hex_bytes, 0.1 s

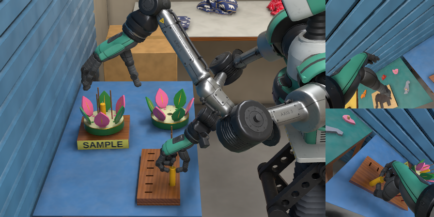R 16 960 1386, -6 100 0, -100 -6 2, 10, tips 17 28 106, 18 62 108, 7 44 74, -10 40 66, -22 39 59. L -127 525 1139, -1 100 0, 100 1 -3, 96, tips 15 12 123, 21 -106 124, 4 -106 125, -13 -107 122, -28 -104 102. Base. Camera 1831, -1 47 89, 100 1 0

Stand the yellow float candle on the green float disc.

800800800800800800F468008118007FB7EE800800800800800800800800800800800800800800800800000800800800800800800800800800800800800800800800800800800
